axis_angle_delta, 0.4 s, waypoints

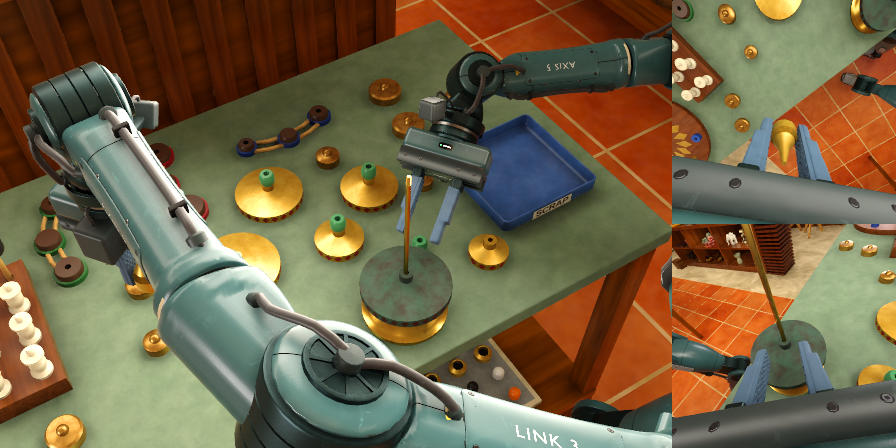R 444 -80 117, -6 86 -50, 100 7 0, 34. L 592 224 295, -1 0 -100, -99 -11 1, 27. Base. Camera 195 504 891, 35 -54 -77, -87 -49 -5

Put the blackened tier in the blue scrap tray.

right position: -0.5 4.7 -3.0; rotation: 0.97 0.02 -0.26 0.2
left position: 0.0 0.0 0.0; gripper: 0.0
base: 0.0 0.0 0.0
